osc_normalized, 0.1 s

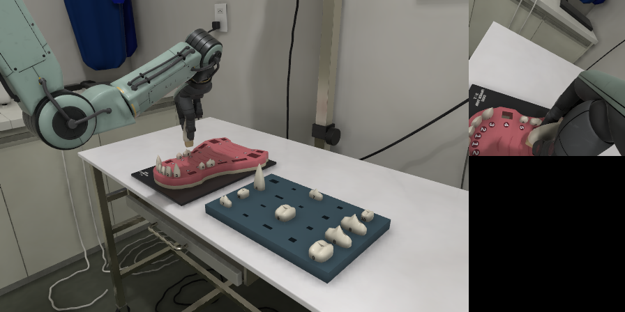R 524 211 901, 1 0 -100, 17 99 0, 5, tips 20 38 148, 21 72 150, 8 54 76, -13 51 68. Camera 138 -660 1209, 48 79 -38, 85 -53 -3

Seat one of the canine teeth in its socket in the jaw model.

[-0.071, 0.089, -0.015, -0.008, 0.002, 0.146, 1.00, 0.000, 0.000, 0.000, 0.000, 0.000, 0.000, 0.000, 0.000, 0.000, 0.000, 0.000, 0.000]
